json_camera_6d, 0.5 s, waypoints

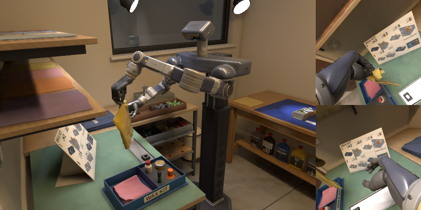R -179 73 1384, -9 79 -60, -99 -2 12, 29, tips 15 25 125, 24 69 125, 6 69 125, -10 40 66, -21 39 60. L -192 -17 1134, 3 93 35, 93 -16 34, 0, tips 14 -40 125, 27 -48 125, 6 -52 126, -10 -43 56, -22 -42 51. Base. Camera 1576, -3 -94 -35
{"right": {"position": [-0.179, 0.073, 1.384], "rotation": [-0.087, -0.607, -0.790, -0.992, -0.016, 0.121], "gripper": 0.029, "thumb": [0.015, 0.025, 0.125], "index": [0.024, 0.069, 0.125], "middle": [0.006, 0.069, 0.125], "ring": [-0.010, 0.040, 0.066], "little": [-0.021, 0.039, 0.060]}, "left": {"position": [-0.192, -0.017, 1.134], "rotation": [-0.376, -0.318, 0.870, 0.926, -0.158, 0.343], "gripper": 0.000, "thumb": [0.014, -0.040, 0.125], "index": [0.027, -0.048, 0.125], "middle": [0.006, -0.052, 0.126], "ring": [-0.010, -0.043, 0.056], "little": [-0.022, -0.042, 0.051]}, "base": [0.000, 0.000, 0.000]}

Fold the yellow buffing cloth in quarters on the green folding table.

{"right": {"position": [-0.171, 0.089, 1.353], "rotation": [-0.065, -0.703, -0.708, -0.995, -0.009, 0.100], "gripper": 0.029, "thumb": [0.015, 0.025, 0.125], "index": [0.023, 0.069, 0.126], "middle": [0.006, 0.069, 0.125], "ring": [-0.010, 0.040, 0.066], "little": [-0.021, 0.039, 0.060]}, "left": {"position": [-0.191, -0.017, 1.135], "rotation": [-0.578, -0.275, 0.768, 0.816, -0.229, 0.531], "gripper": 0.000, "thumb": [0.018, -0.072, 0.110], "index": [0.020, -0.036, 0.119], "middle": [0.005, -0.037, 0.118], "ring": [-0.010, -0.043, 0.056], "little": [-0.022, -0.042, 0.051]}, "base": [0.000, 0.000, 0.000]}
